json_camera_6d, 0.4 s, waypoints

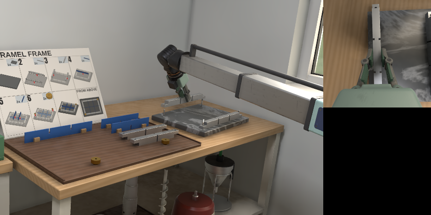R 98 -45 1876, 31 68 67, 77 23 -59, 20. Base. Camera 521, 9 -96 -26
{"arm": {"position": [0.098, -0.045, 1.876], "rotation": [0.557, -0.696, 0.452, 0.772, 0.234, -0.592], "gripper": 0.020}, "base": [0.000, 0.000, 0.000]}

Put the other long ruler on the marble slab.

{"arm": {"position": [0.098, -0.036, 1.879], "rotation": [0.557, -0.697, 0.451, 0.772, 0.234, -0.592], "gripper": 0.000}, "base": [0.000, 0.001, 0.000]}
